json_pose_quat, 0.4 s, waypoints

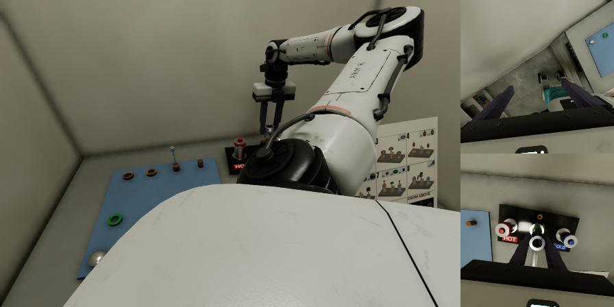R 65 -742 1020, 0 -1 -100, -94 -34 0, 37. L 316 198 1378, 0 0 -100, 0 -100 0, 128. Base. Head -79 37. Camera 86 -86 1390, 15 -79 -60, -98 -18 0
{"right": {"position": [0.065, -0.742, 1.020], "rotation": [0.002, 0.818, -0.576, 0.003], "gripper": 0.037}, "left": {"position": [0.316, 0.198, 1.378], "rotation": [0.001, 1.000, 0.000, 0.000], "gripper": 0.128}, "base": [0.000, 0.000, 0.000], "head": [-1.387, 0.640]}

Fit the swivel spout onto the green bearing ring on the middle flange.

{"right": {"position": [0.065, -0.742, 0.988], "rotation": [-0.001, 0.818, -0.576, 0.000], "gripper": 0.029}}
